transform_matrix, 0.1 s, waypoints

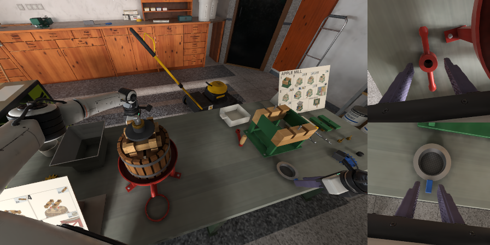R 520 -411 42, 33 20 -92, 50 -87 -1, 38. L 572 388 52, 0 0 -100, -93 -38 0, 68. Base. Head 15 44. Camera 149 21 637, 69 19 -70, 26 -97 0
right matrix: 0.799 0.501 0.333 0.520 0.459 -0.865 0.201 -0.411 0.389 -0.008 -0.921 0.042; gripper: 0.038
left matrix: 0.377 -0.926 -0.001 0.572 -0.926 -0.377 0.005 0.388 -0.005 -0.001 -1.000 0.052; gripper: 0.068
base: 0.000 0.000 0.000
head: 0.262 0.769

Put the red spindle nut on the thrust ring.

right matrix: 0.796 0.503 0.337 0.522 0.462 -0.864 0.199 -0.411 0.391 -0.003 -0.920 0.025
left matrix: 0.386 -0.922 0.000 0.572 -0.922 -0.386 0.001 0.387 -0.001 -0.001 -1.000 0.032
head: 0.259 0.768
